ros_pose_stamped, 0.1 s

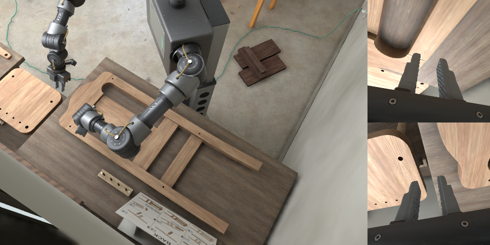R 636 -87 124, 27 22 -94, -63 77 0, 26. L 569 178 125, 29 -20 -94, 58 81 1, 26. Base. Camera 389 862 1551, -20 -37 -91, -94 32 7
right_pose: {position: {x: 0.6359, y: -0.0872, z: 0.1235}, orientation: {x: -0.330, y: 0.928, z: 0.059, w: 0.164}}
right_gripper: {position: 0.0264}
left_pose: {position: {x: 0.5687, y: 0.1779, z: 0.1248}, orientation: {x: 0.300, y: 0.938, z: -0.051, w: 0.169}}
left_gripper: {position: 0.0260}
base: {forward: 0.0000, left: 0.0000, turn_left: 0.000}

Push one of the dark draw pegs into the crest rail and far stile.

right_pose: {position: {x: 0.6355, y: -0.0871, z: 0.1239}, orientation: {x: -0.330, y: 0.928, z: 0.059, w: 0.164}}
left_pose: {position: {x: 0.5682, y: 0.1779, z: 0.1250}, orientation: {x: 0.300, y: 0.937, z: -0.051, w: 0.169}}
base: {forward: 0.0012, left: 0.0001, turn_left: 0.119}
